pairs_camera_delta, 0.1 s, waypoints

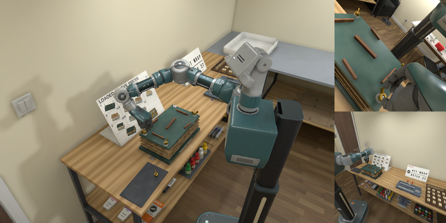R -120 83 1351, 0 79 61, 96 17 -22, 17, tips 15 31 124, 24 63 126, 7 63 125, -10 40 66, -22 39 59. Base. Camera 1062, 0 -79 -61

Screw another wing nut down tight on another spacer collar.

position x=-1 y=+0 z=+0 rotation rx=+0.1 ry=-18.5 rz=-14.4 grip=+1 thumb thumb_x=+0 thumb_y=+0 thumb_z=+0 index index_x=+0 index_y=+0 index_z=+0 middle middle_x=+0 middle_y=+0 middle_z=+0 ring ring_x=+0 ring_y=+0 ring_z=+0 little little_x=+0 little_y=+0 little_z=+0 | base forward=+0 left=+0 turn_left=+0.0
